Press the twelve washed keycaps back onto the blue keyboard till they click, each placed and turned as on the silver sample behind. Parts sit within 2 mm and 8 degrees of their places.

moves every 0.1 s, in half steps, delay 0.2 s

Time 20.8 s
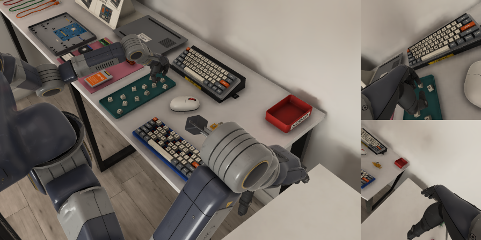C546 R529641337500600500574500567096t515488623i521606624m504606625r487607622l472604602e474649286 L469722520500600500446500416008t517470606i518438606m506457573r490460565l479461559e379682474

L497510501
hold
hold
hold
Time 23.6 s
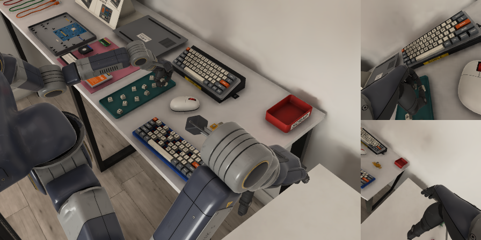C546 R529641337500600500574500567096t515488623i521606624m504606625r487607622l472604602e474649286 L472724517500600500442500419002t518467607i518442608m506457565r490459558l478459553e381682474

L500468398500578500500
L501474396500580500500m500499499r499499499
L501486396498580499500
L503494397498580499500e492492509
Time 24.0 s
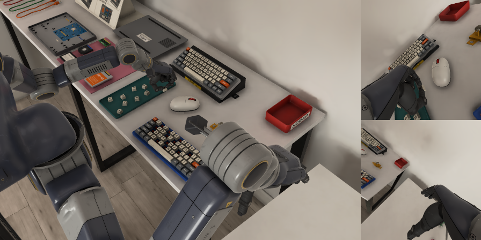C546 R528641337500600500574500567096t515488623i521606624m504606625r487607622l472604602e474649286 L473718496500600501408500461003t518467607i518442608m506455563r490458556l478459551e373684473

L503498397500580500500e503486514
L502498399500580500500
L501502396497580501500
L502506399497578501500
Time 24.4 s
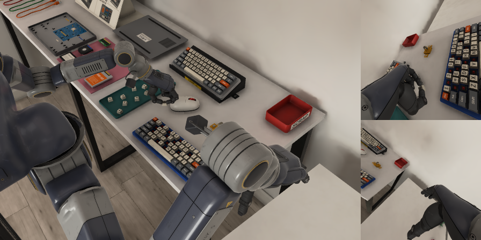C546 R529641337500600500574500567096t515488623i521606624m504606625r487607622l472604602e474649286 L474717474500600501402500519003t518467607i518442608m506455563r490458556l478459551e373683475

L501514407500572500500
L501520422500562500500
L499520447498542499500
L498518469498524499500
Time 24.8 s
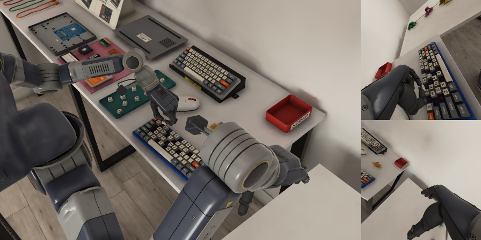C546 R529641337500600500574500567096t515488623i521606624m504606625r487607622l472604602e474649286 L475720454500600501426499567003t518467607i518442608m506455563r490458556l478459551e381680476

L497512486
L497504497500502500500
hold
hold
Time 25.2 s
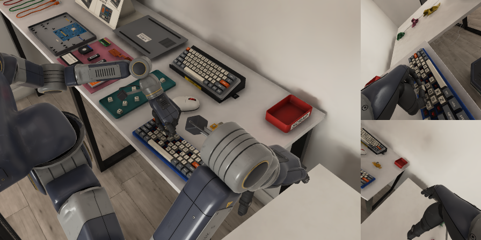C546 R528641337500600500574500567096t515488623i521606624m504606625r487607622l472604602e474649286 L475723449500600500433500575003t518467607i518442608m506455563r490458556l478459551e383680475

L500510504t500495497i501506497r500499500
L502520505500498500500t500496498i501505498
L501518503t500497498i501504498
L497510501t500498499i501503499m500500501e501498503
Lt500499499i500501499m500500501
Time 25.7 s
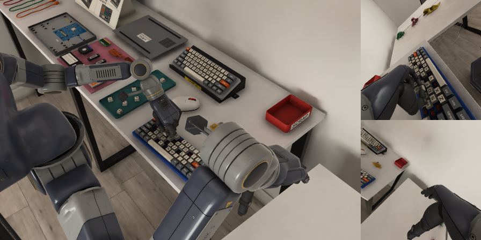C546 R529641337500600500574500567096t515488623i521606624m504606625r487607622l472604602e474649286 L476725450500600500433500574003t518467607i518442608m506455563r490457556l478459551e384681474

L497500501t500501500i500499500m500500499
Lt500504501i499497500m500500499
Lt500505501i499496500
Lt500505501i499495500
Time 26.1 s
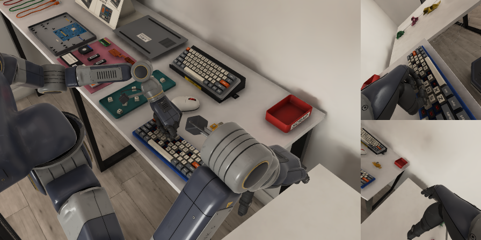C546 R529641337500600500574500567096t515488623i521606624m504606625r487607622l472604602e474649286 L476726450500600500433500574003t518466606i519442608m506455563r490457556l478459551e384681475

Lt500502500
hold
hold
hold
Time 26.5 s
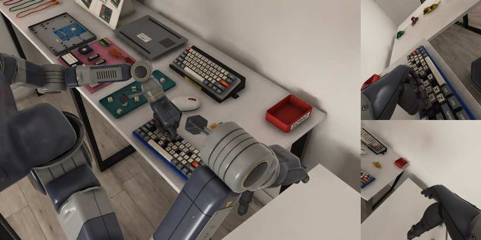C546 R529641337500600500574500567096t515488623i521606624m504606625r487607622l472604602e474649286 L476726450500600500433500574010t517471607i518437608m506455562r490457556l478459551e384681475

Lt500496500i500504500m500502512r500503510l501502509
L498492499t500495500i501505500
L497484501
L502478505t500497500i501505500
L506476507i500505500
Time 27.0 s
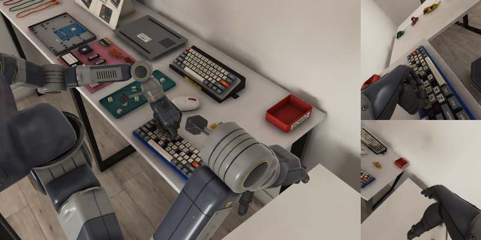C546 R529641337500600500574500567096t515488623i521606624m504606625r487607622l472604602e474649286 L476725450500600500433500574003t518467607i518440608m506457573r490460565l479461559e384680475

L505482504t500498500i500505500
L501490503t500498500i500505500
Lt500497500i501504500
Lt500497500
